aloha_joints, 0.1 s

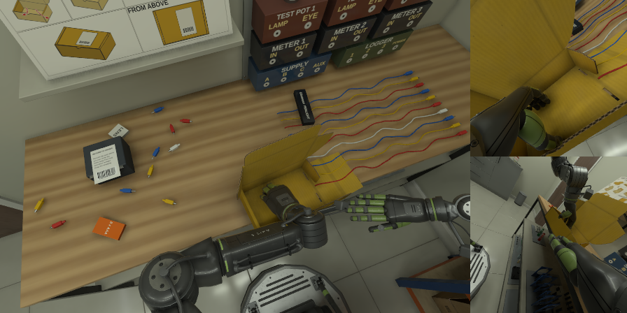R joints -31 59 5 115 104 -47 -72, 297 -265 794, 13 26 -96, 40 87 29, 30, tips 55 104 75, 27 143 97, 4 153 102, -18 145 97, -39 121 88. L joints 69 17 -98 106 31 -87 98, 430 -11 819, -3 0 -100, -100 -4 3, 71, tips 14 -4 125, 21 -90 125, 4 -91 126, -12 -90 121, -27 -91 109. Torso joints 418. Base. Camera 309 168 1539, 41 -13 -90, -34 -94 -1
[1.200, 0.293, -1.710, 1.858, 0.544, -1.515, 1.711, 0.74, 0.014, -0.004, 0.125, 0.021, -0.090, 0.125, 0.004, -0.091, 0.126, -0.012, -0.090, 0.121, -0.027, -0.091, 0.109, -0.538, 1.023, 0.086, 2.015, 1.807, -0.826, -1.248, 0.31, 0.055, 0.104, 0.075, 0.027, 0.143, 0.097, 0.004, 0.153, 0.102, -0.018, 0.145, 0.097, -0.039, 0.121, 0.088, 0.418, 0.000, 0.000, 0.000]

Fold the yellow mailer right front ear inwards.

[1.192, 0.298, -1.709, 1.844, 0.561, -1.494, 1.700, 0.77, 0.014, -0.004, 0.125, 0.020, -0.089, 0.125, 0.004, -0.096, 0.127, -0.012, -0.090, 0.121, -0.028, -0.092, 0.109, -0.369, 1.012, -0.014, 1.926, 1.812, -0.883, -1.280, 0.31, 0.055, 0.104, 0.075, 0.028, 0.144, 0.097, 0.004, 0.154, 0.102, -0.018, 0.145, 0.097, -0.040, 0.123, 0.085, 0.418, 0.000, 0.000, 0.000]
